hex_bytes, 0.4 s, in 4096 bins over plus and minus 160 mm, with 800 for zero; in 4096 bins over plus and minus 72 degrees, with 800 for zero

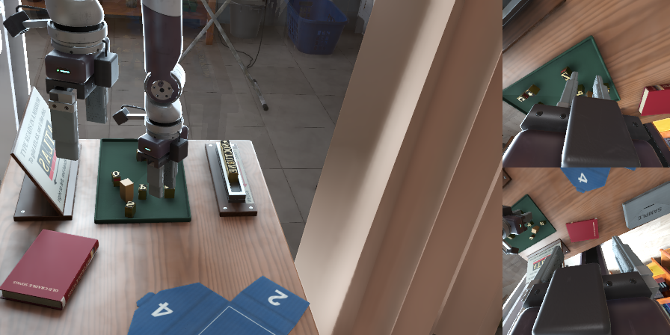R -185 397 668, 0 100 0, -13 0 -99, 94. L -102 646 906, 1 100 0, -49 0 -87, 31. Base. Camera 1485, 6 54 84, 99 -12 0

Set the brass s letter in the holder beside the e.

8008098008008008000006BDA188277FD803658AB1800800800
